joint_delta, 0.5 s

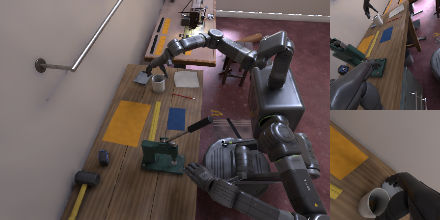R joints 106 41 -82 89 -114 76 -131, 639 -201 125, 0 0 -100, 100 0 0, 96, tips 15 -13 123, 21 106 124, 4 106 126, -13 107 122, -28 105 102. L joints 114 107 -93 122 114 -70 -39, 337 392 74, 0 0 -100, -61 79 0, 96, tips 15 31 112, 22 -124 112, 4 -124 113, -13 -125 110, -29 -120 89. Torso joints 166. Camera 432 693 932, 12 -61 -78, -99 -16 -2

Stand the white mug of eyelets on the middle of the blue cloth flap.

R467506487514472471520500t500503501i500498501m500498500r500498500l500498501 L500501500500500500500500t500500500m500501500r500500500l500500500
